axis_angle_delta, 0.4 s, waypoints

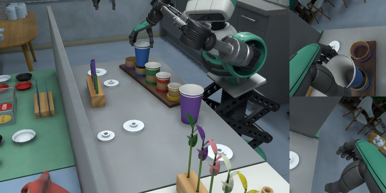R 580 -397 1112, 0 0 -100, 94 -35 0, 76, tips 15 1 125, 21 92 126, 4 92 125, -12 92 122, -27 93 108. L 442 -177 964, 0 -1 -100, -71 70 0, 81, tips 16 1 125, 21 -95 125, 4 -95 126, -12 -91 121, -28 -92 108. Base. Camera 922 1284 1495, -28 -83 -48, -95 32 0

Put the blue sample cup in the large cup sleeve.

right position: 0.0 0.0 0.0; gripper: 7.6; thumb: 0.0 0.0 0.0; index: 0.0 0.0 0.0; middle: 0.0 0.0 0.0; ring: 0.0 -0.1 0.0; little: 0.0 0.1 0.0
left position: -0.2 -0.1 -4.2; rotation: -0.23 0.97 -0.05 0.9; gripper: 7.7; thumb: 0.0 -0.3 0.0; index: 0.1 0.3 0.1; middle: 0.0 0.0 0.0; ring: 0.0 0.1 0.0; little: 0.0 -0.1 -0.1
base: 0.0 0.0 0.0
